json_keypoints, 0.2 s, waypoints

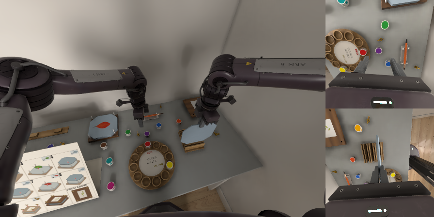R 458 -203 240, 0 0 -100, -99 -16 0, 4. L 558 85 163, 0 0 -100, 100 -2 0, 63. Base. Camera 136 -6 710, 67 -4 -74, -6 -100 0
{"right": {"points": [457.5, -203.0, 360.4, 469.7, -200.6, 240.4, 446.2, -204.4, 240.3]}, "left": {"points": [558.3, 85.0, 283.3, 599.8, 84.2, 163.2, 516.4, 85.9, 163.4]}, "base": [0.0, 0.0, 0.000]}

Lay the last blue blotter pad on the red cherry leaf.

{"right": {"points": [482.9, -174.7, 425.0, 492.5, -173.2, 304.9, 472.8, -176.5, 305.0]}, "left": {"points": [558.0, 85.0, 283.2, 599.9, 85.4, 163.3, 516.5, 85.9, 163.1]}, "base": [0.1, 0.2, 0.000]}
